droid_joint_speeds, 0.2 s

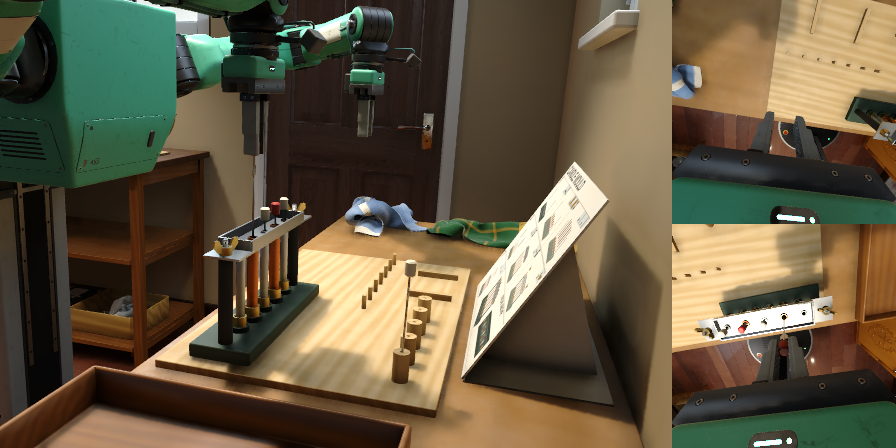R joints 107 39 -91 125 -74 90 -94, 429 -115 295, 1 0 -100, 0 -100 0, 13. L joints 113 67 -101 119 -77 94 -128, 482 334 293, 0 0 -100, 1 -100 0, 27. Torso joints 645. Base. Camera 778 -922 387, -26 94 -22, 96 28 4

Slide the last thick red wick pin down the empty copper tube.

[-0.23, 0.00, -0.31, 0.11, -0.41, -0.28, 0.06, 1.00, 0.01, 0.00, 0.01, 0.00, 0.01, 0.01, 0.00, 0.76, -0.007, 0.000, 0.000, 0.00]
